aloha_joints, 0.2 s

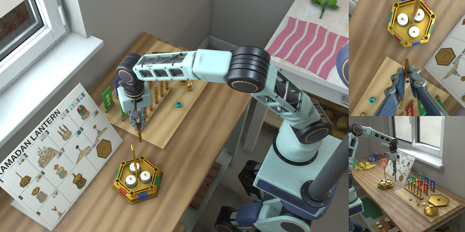R joints -46 37 -36 89 24 62 44, 532 188 192, 0 0 -100, 66 76 0, 10. Torso joints 344. Base. Camera 70 757 1242, 29 -51 -81, -87 -50 1
[-0.795, 0.641, -0.634, 1.562, 0.415, 1.076, 0.772, 0.07, 0.344, 0.000, 0.000, 0.000]

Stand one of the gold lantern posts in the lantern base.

[-0.874, 0.618, -0.630, 1.593, 0.404, 1.064, 0.847, 0.00, 0.344, 0.000, 0.000, 0.000]
